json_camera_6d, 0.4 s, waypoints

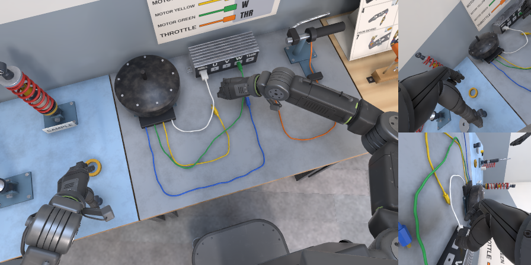R 94 -143 926, -20 -33 92, -94 34 -9, 11, tips 14 23 90, 14 56 92, 6 37 62, -8 35 54, -18 32 50. L -251 131 679, 3 34 94, 28 90 -33, 81, tips 13 10 103, 18 -89 104, 3 -90 105, -11 -90 102, -24 -88 86. Base. Camera 1678, -3 -34 -94
{"right": {"position": [0.094, -0.143, 0.926], "rotation": [0.281, 0.884, 0.373, -0.938, 0.335, -0.087], "gripper": 0.011, "thumb": [0.014, 0.023, 0.090], "index": [0.014, 0.056, 0.092], "middle": [0.006, 0.037, 0.062], "ring": [-0.008, 0.035, 0.054], "little": [-0.018, 0.032, 0.050]}, "left": {"position": [-0.251, 0.131, 0.679], "rotation": [0.960, -0.273, 0.068, 0.279, 0.900, -0.334], "gripper": 0.081, "thumb": [0.013, 0.010, 0.103], "index": [0.018, -0.089, 0.104], "middle": [0.003, -0.090, 0.105], "ring": [-0.011, -0.090, 0.102], "little": [-0.024, -0.088, 0.086]}, "base": [0.000, 0.000, 0.000]}

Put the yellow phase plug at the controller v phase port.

{"right": {"position": [0.057, -0.075, 0.928], "rotation": [0.330, 0.892, 0.311, -0.920, 0.377, -0.105], "gripper": 0.011, "thumb": [0.014, 0.023, 0.091], "index": [0.015, 0.055, 0.092], "middle": [0.006, 0.036, 0.061], "ring": [-0.008, 0.034, 0.056], "little": [-0.018, 0.032, 0.049]}, "left": {"position": [-0.251, 0.131, 0.679], "rotation": [0.960, -0.273, 0.067, 0.280, 0.900, -0.334], "gripper": 0.081, "thumb": [0.013, 0.010, 0.103], "index": [0.018, -0.089, 0.104], "middle": [0.003, -0.090, 0.105], "ring": [-0.011, -0.090, 0.102], "little": [-0.024, -0.088, 0.086]}, "base": [0.000, 0.000, 0.000]}
